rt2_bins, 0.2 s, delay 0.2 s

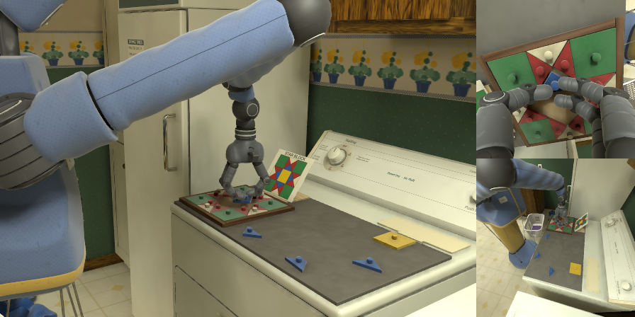R 632 114 49, 0 1 -100, -100 5 0, 4, tips 0 -16 158, 15 12 161, -15 9 159. Base. Camera 153 -1168 523, 33 91 -25, 94 -33 1

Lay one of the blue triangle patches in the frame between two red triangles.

0 128 128 123 128 128 128 255 128 128 128 128 128 128 128 128 128 128 128 128
